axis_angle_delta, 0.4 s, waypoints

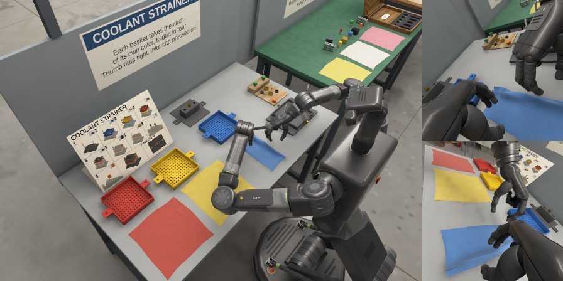R 370 -81 84, -13 16 -98, 70 71 2, 39, tips 15 20 124, 23 74 125, 6 74 126, -10 40 67, -21 39 60. L 456 17 89, -12 -16 -98, -70 71 -3, 41, tips 15 -19 124, 24 -75 125, 7 -75 125, -10 -40 66, -21 -40 59. Base. Camera -73 859 1188, 45 -48 -75, -73 -68 0

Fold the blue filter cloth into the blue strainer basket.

right position: 2.8 1.1 -1.7; rotation: 0.19 0.05 -0.98 15.7; gripper: 4.0; thumb: 0.0 -0.1 0.0; index: 0.0 0.0 0.0; middle: 0.0 0.0 0.0; ring: 0.0 0.0 0.0; little: 0.0 0.0 0.0
left position: -2.4 0.2 -1.9; rotation: -0.21 0.08 0.97 15.9; gripper: 4.1; thumb: 0.0 0.0 0.0; index: 0.0 -0.1 0.0; middle: 0.0 0.0 0.0; ring: 0.0 0.0 0.0; little: 0.1 0.0 -0.1
base: 0.0 0.0 0.0
